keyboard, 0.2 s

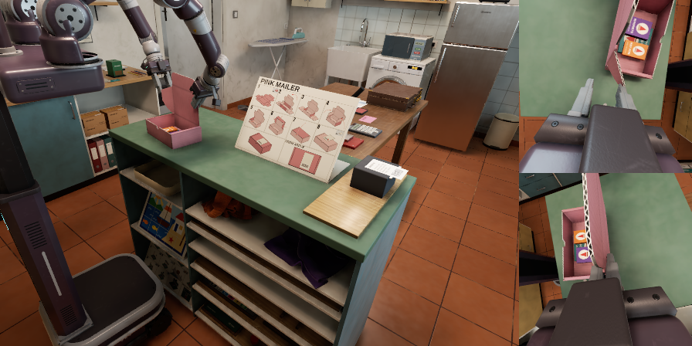R -238 393 1218, -47 77 44, 69 1 72, 7. L -404 391 1393, 32 90 -30, -69 0 -72, 43. Base. Camera 551, 2 50 87, 100 -4 0

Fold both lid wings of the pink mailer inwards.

R> x7 L> f1 s19 k2 l3 x1
